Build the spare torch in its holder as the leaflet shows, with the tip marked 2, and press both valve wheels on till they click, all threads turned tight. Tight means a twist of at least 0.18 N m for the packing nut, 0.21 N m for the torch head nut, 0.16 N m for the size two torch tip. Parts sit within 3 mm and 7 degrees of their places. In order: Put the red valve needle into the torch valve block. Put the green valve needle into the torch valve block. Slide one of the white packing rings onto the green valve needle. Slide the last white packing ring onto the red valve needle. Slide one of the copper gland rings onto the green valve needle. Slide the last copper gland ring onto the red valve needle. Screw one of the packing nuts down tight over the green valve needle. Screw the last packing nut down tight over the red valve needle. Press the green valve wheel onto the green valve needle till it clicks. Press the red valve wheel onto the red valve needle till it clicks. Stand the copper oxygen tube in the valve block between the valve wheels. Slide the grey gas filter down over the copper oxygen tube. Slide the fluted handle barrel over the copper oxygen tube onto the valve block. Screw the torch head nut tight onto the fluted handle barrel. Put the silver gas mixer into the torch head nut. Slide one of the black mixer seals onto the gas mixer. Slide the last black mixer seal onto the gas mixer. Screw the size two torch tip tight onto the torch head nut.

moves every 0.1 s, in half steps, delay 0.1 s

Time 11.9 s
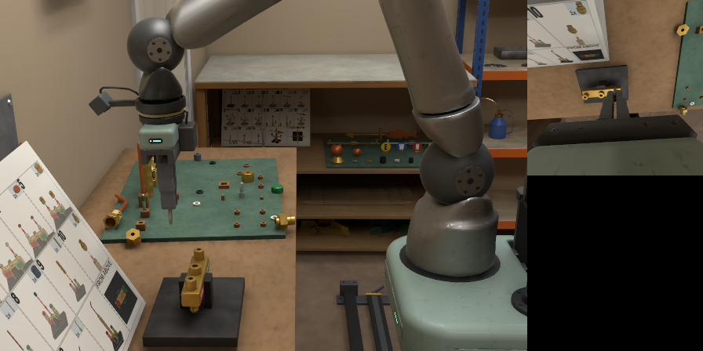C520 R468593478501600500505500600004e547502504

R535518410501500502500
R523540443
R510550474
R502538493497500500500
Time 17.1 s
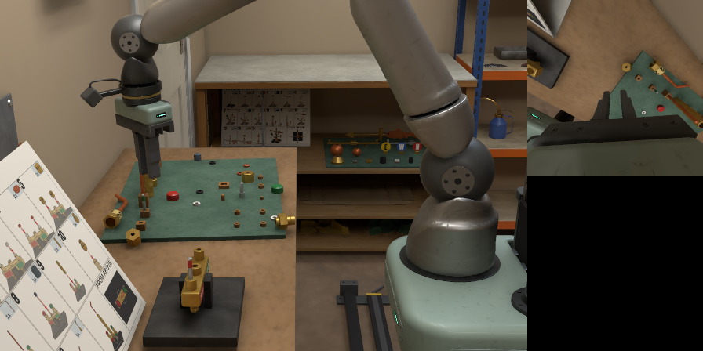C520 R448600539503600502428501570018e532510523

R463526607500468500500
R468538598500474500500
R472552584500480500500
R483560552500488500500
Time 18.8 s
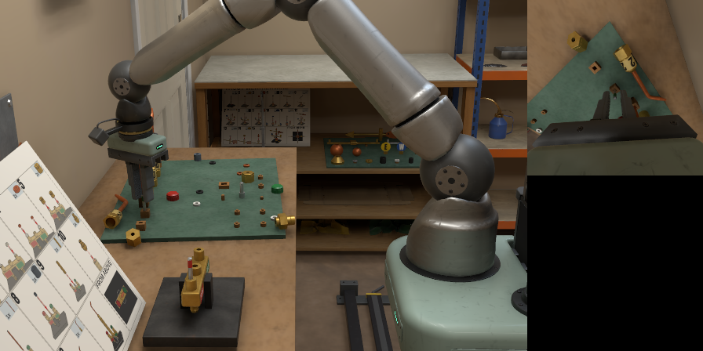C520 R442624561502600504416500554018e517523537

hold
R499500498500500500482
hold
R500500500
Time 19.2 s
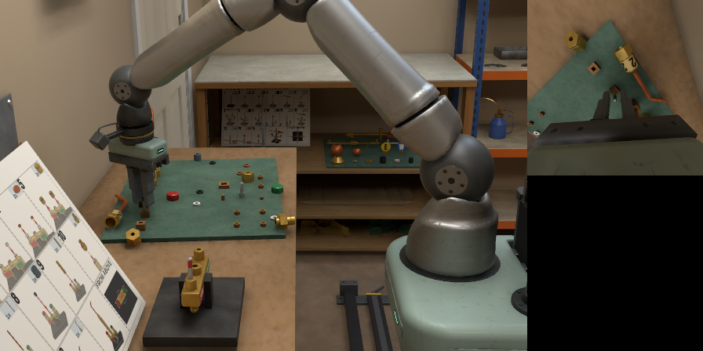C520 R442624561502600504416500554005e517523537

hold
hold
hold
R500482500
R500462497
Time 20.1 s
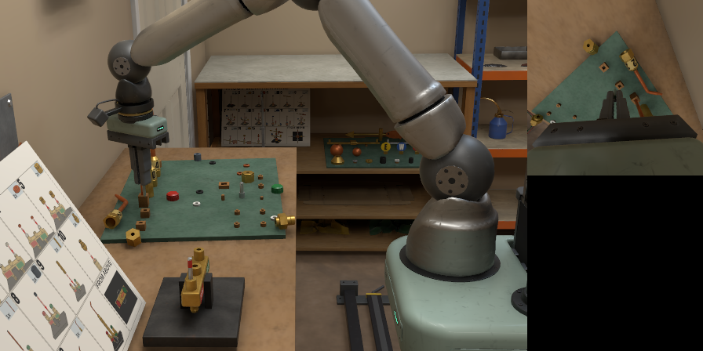C520 R445609553502600504416499554004e525515531

R547458393497500500500
R550466390
R549468392497500500500
R549470389
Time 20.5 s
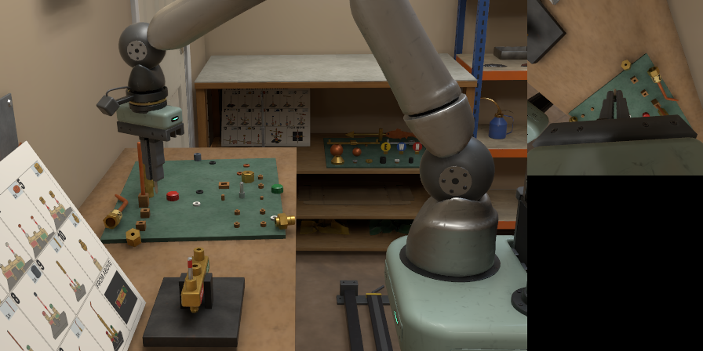C520 R455601529501600503416500554004e537506521

R552472389497500500500
R552474389
R549476389498500501500
R548480390498500501500
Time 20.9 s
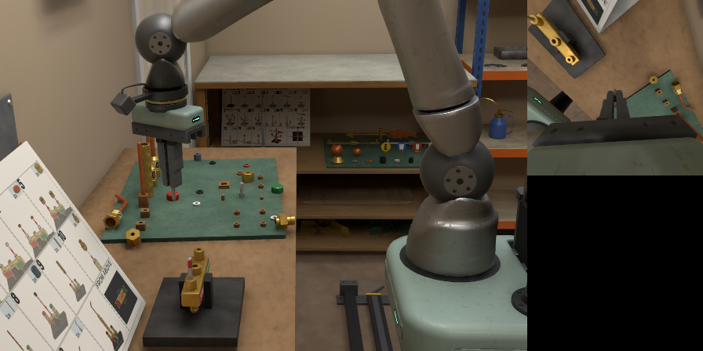C520 R466595504500600502416499555004e549501513

R549494394497500500500
R545512405497500500500
R528536436
R513552472
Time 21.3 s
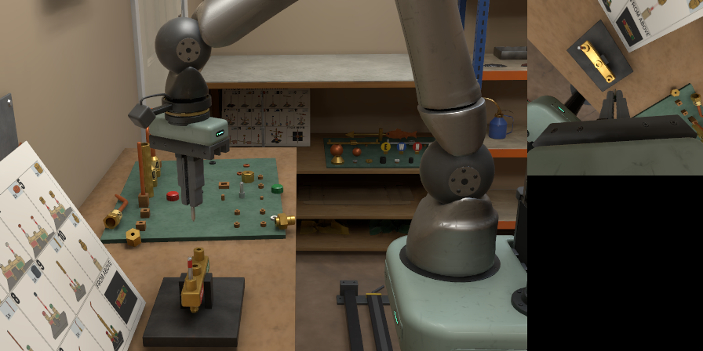C520 R475599484500600501416500554004e553500509

R502540493
R500516500
R500504500
hold
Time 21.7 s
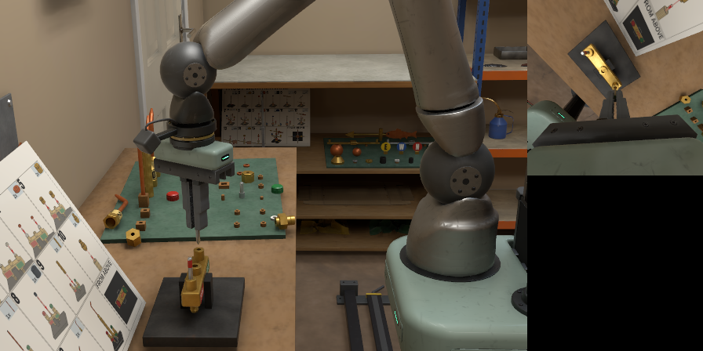C520 R475603483500600500416500555004e550501509

hold
hold
R500502500
R500506500
R500510500
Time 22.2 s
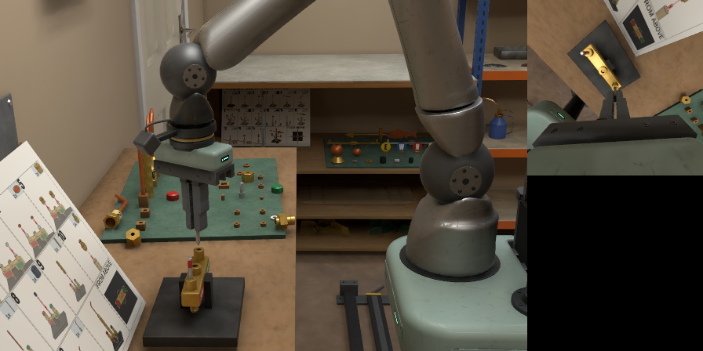C520 R475603483500600500416500555004e550501509

R500512500
R500510500498500501500
R500510500
R500510500
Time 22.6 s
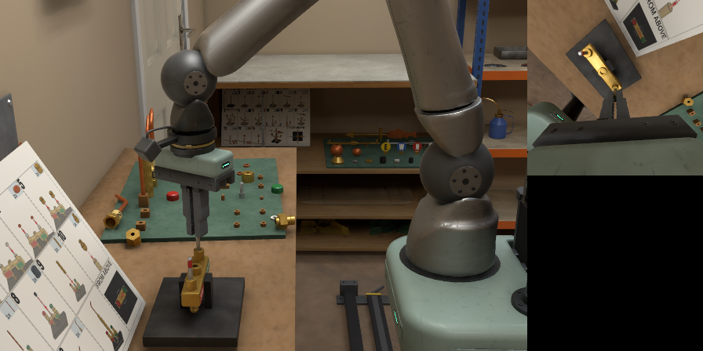C520 R475606483500600500416500555004e549501509

R500510500
R500510500
R500510500
R500508500
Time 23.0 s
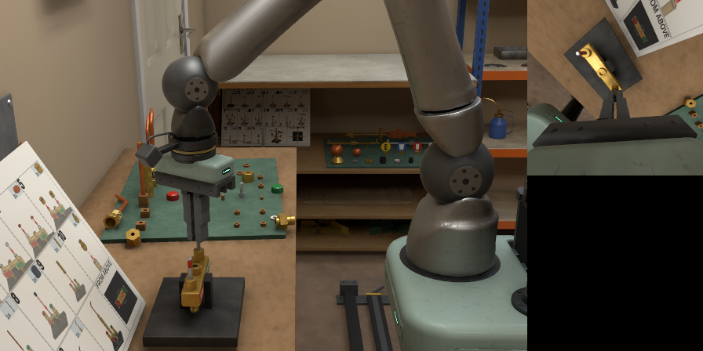C520 R475608483500600500416500555004e548502509

hold
hold
hold
R500500500500500500510
R500500500500500500509
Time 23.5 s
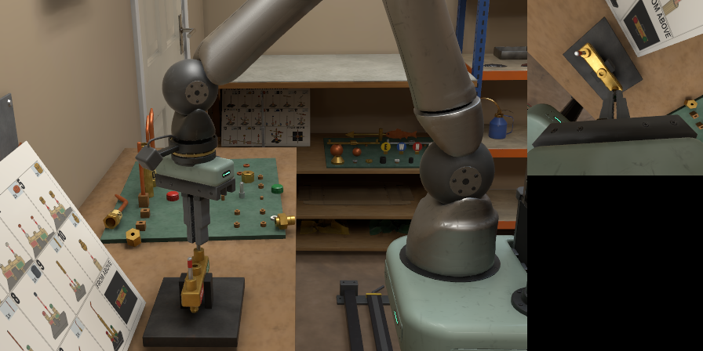C520 R475609483500600500416500555014e548502509

hold
hold
hold
hold
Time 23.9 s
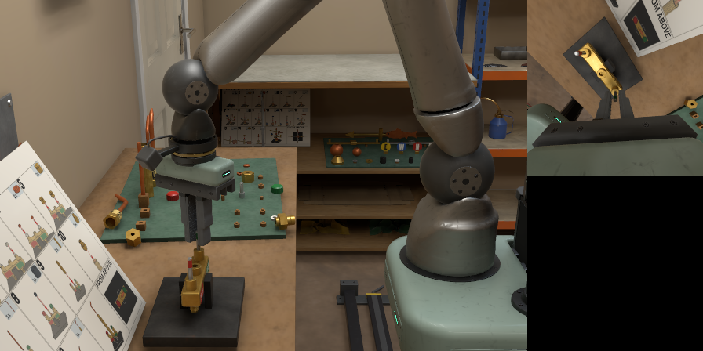C520 R475609483500600500416500555013e548502509

hold
hold
hold
R500480500
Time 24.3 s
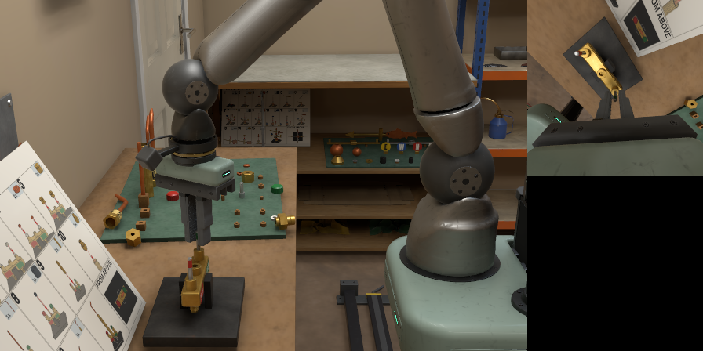C520 R475609483500600500416500555013e548502509

R501458502
R506438513500504500500
R511432530500508500500
R526458564500516500500
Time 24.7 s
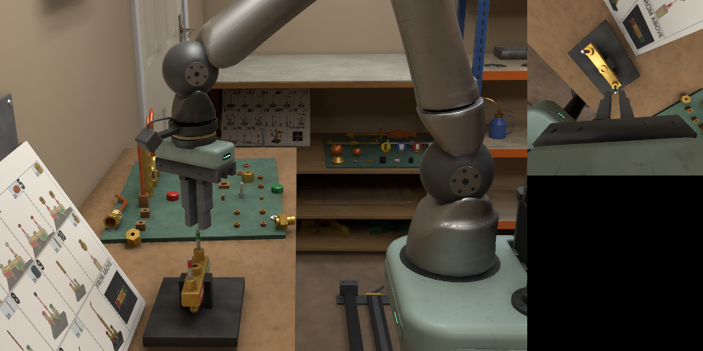C520 R476596487500600500418500557013e556499509

R538492595500524500514
R542514607499530498500
R542524607502534499500
R544528606502536499500
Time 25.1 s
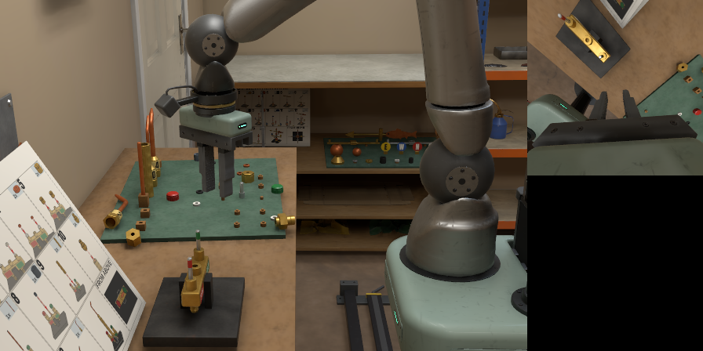C520 R484597506500600499430500571027e566497511

R545530607500538500500
R542532607500538500500
R541532606502536499500
R541534606502536499500
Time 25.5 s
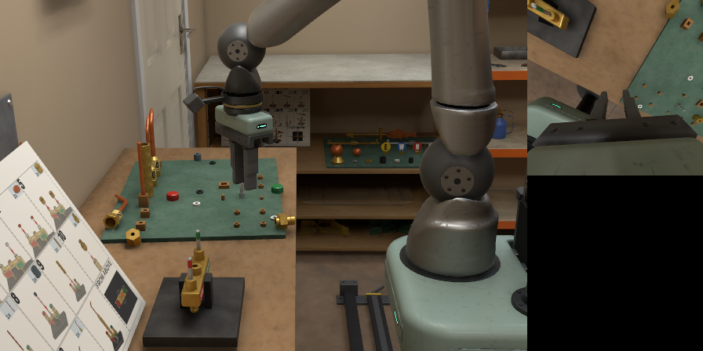C520 R494604529500600499453501588027e570497513

R541540603502534499500
R538554592502528499500
R532566575500522500500
R518566545500514500500
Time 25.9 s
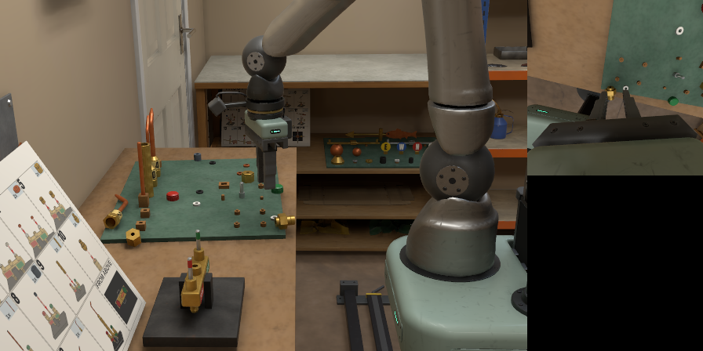C520 R504614550500600499475501597027e564498519

R507558518
R503538503
R500516500
R500504500
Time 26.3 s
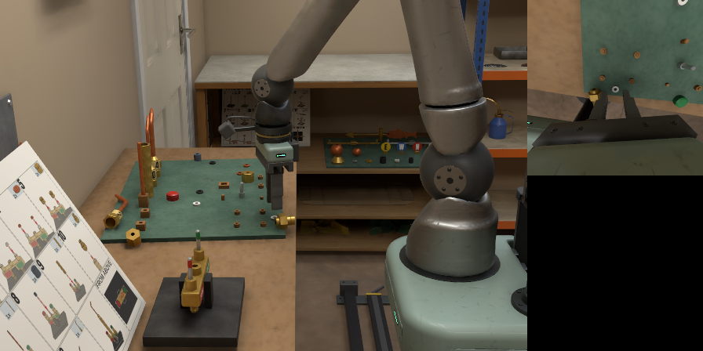C520 R505625554500600499479501598027e557500522

hold
hold
R500508500503500500500
R500520500
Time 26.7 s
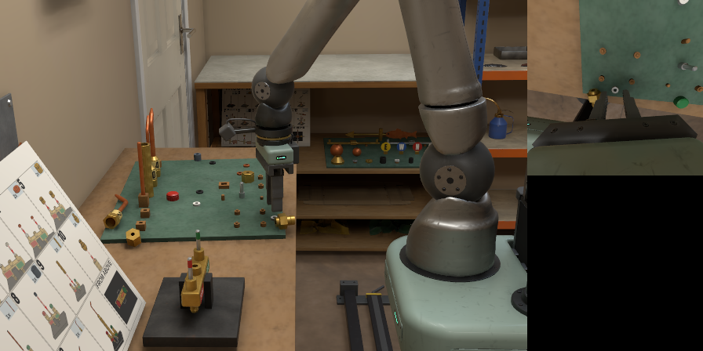C520 R505627554500600501479499598027e557500522

R500526500
R500526500
R500518500
hold
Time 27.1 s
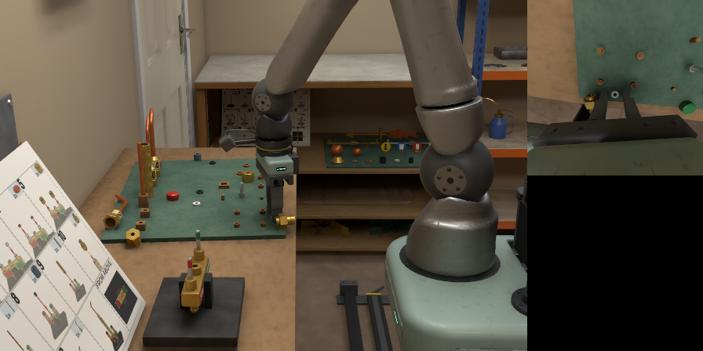C520 R505631555500600501479499598027e553501524

hold
R500500500500500500473
hold
hold
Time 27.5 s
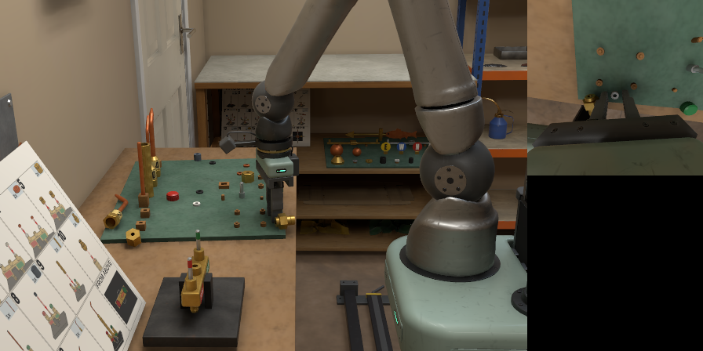C520 R505631555500600501479499598013e552501524

hold
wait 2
R499482498
R497460497
R492440481
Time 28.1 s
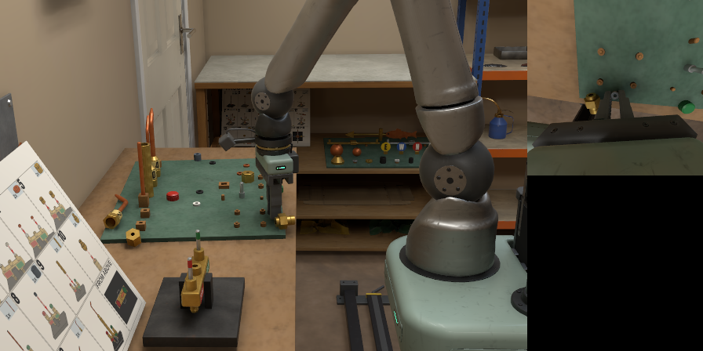C520 R505627554500600501479499598013e556500523

R483428460
R472430433
R463442412
R458452403
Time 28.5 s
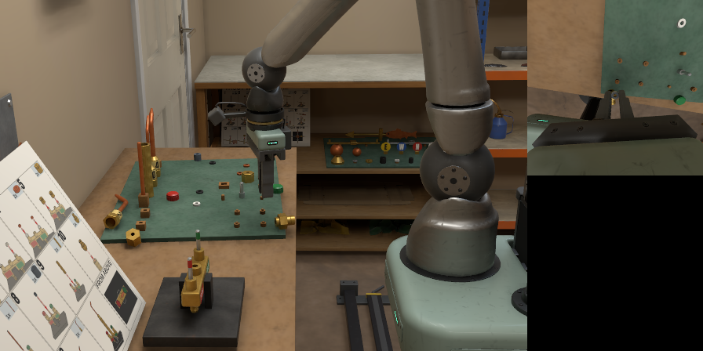C520 R499612541500600501479499598013e566498516

R457454401
R457456401
R458458400
R458460400
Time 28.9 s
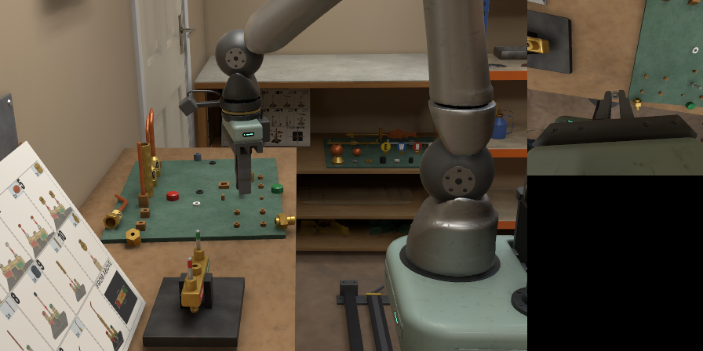C520 R489602519500600501479499598013e567497512

R457462399
R454464398
R455468400497500500500
R458484403
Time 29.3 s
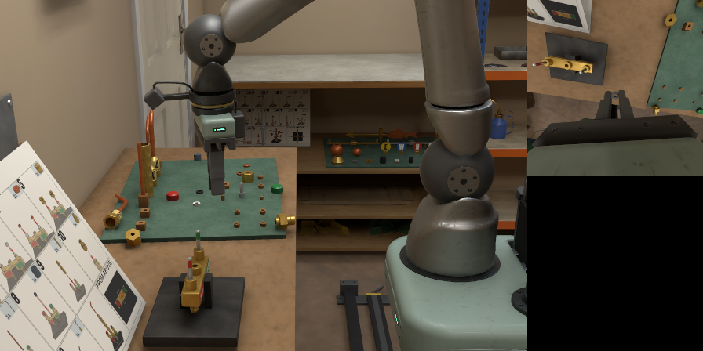C520 R479594496501600501479500598013e560498510

R461502410
R475528440
R490546475
R498538494
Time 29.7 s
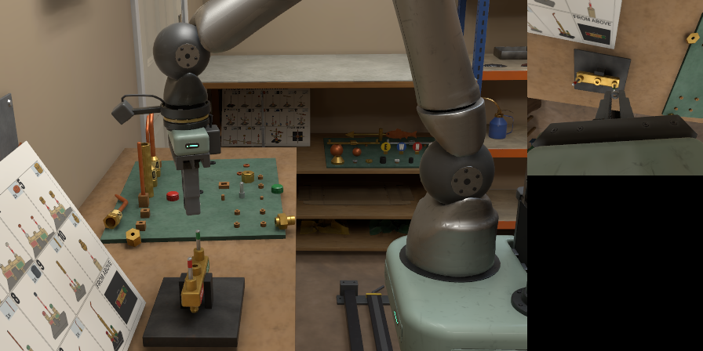C520 R473599483501600500479500598013e550501508

R500518500
hold
hold
hold
hold
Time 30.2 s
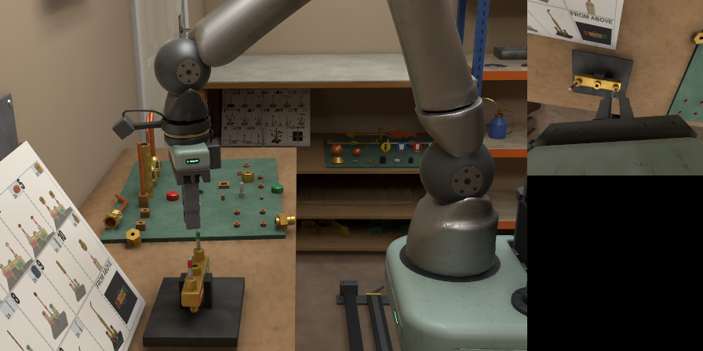C520 R473601483500600500479500598013e550501508

R503502500
R507504502
R510504502
R507504502
R503508500
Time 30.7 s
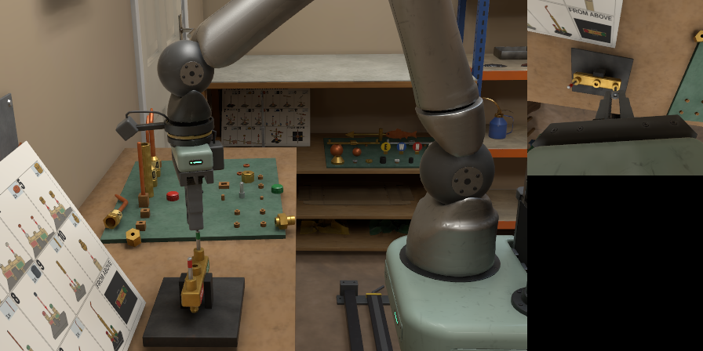C520 R475602483500600500479500598013e551501508

R503510500
R503510500
R500510500
R500510500
